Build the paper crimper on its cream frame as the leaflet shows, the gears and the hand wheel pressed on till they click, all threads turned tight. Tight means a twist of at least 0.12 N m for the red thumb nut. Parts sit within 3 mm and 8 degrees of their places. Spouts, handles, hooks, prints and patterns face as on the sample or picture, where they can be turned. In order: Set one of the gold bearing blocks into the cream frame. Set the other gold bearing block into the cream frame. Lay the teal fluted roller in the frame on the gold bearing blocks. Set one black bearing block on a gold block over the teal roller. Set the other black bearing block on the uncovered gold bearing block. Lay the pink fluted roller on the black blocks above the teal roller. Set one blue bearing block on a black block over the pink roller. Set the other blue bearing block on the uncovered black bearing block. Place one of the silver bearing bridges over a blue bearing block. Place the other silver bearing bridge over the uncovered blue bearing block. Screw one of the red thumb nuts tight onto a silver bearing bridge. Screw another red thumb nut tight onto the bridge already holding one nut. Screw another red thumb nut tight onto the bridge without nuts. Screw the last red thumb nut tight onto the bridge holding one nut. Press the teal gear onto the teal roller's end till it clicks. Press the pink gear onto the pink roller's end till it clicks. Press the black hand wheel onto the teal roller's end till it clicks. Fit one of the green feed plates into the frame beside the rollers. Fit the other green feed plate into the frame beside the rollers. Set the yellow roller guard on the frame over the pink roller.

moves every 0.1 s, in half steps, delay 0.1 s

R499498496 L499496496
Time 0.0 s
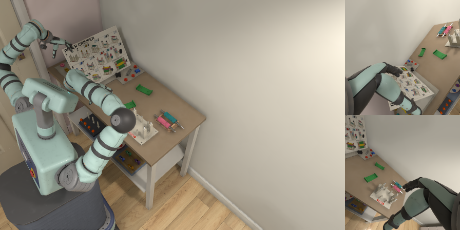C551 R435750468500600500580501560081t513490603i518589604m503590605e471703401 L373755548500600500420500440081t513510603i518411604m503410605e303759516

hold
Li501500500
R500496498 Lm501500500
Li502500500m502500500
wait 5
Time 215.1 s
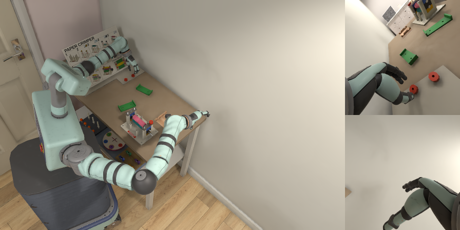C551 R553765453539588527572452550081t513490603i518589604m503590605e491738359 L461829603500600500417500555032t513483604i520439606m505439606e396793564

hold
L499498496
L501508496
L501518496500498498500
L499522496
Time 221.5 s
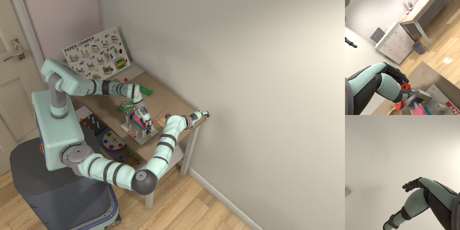C551 R553765453539588527572452550081t513490603i518589604m503590605e491738359 L487806474500600500427500569016t513477604i520449606m505446606e428801535

hold
hold
hold
L497498504
hold
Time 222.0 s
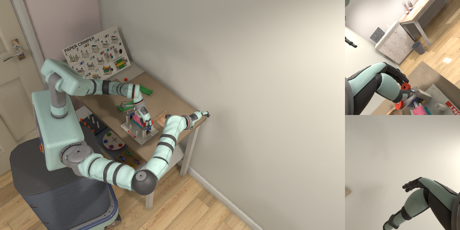C551 R553765452539588527572452550081t513490603i518589604m503590605e491738359 L487806474500600500427500569016t513477604i520449606m505446606e428801535

L497498504
hold
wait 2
L496500499
L494502499498500498500
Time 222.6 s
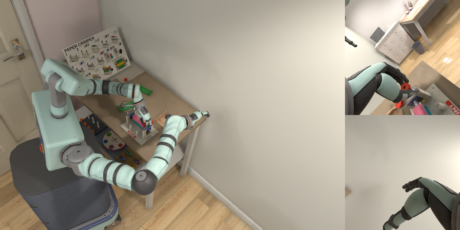C551 R553765452539588527572452550081t513490603i518589604m503590605e491738359 L487807475500600500427500569016t513477604i520449606m505446606e428801535

L494502499499500496500
L494502501
L496504501
L498506500
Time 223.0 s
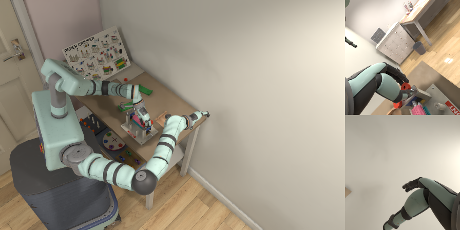C551 R553765452539588527572452550081t513490603i518589604m503590605e491738359 L487808474502600500427502569016t513477604i520449606m505446606e427803535

L498508500
L496506501e495516493
L496506501e495514493
L498506500
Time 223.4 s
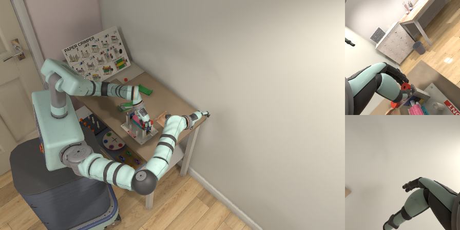C551 R553765452539588527572452550081t513490603i518589604m503590605e491738359 L487810474502600500427502569016t513477604i520449606m505446606e425806534

L498502500
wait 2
Lt501496499i500502499m500503499
Lt500499500i500501500m500501500
Lt500501500i500499500m500499500
Lt500501500i500498500m500498500
Lt500502500i500497500m500497500
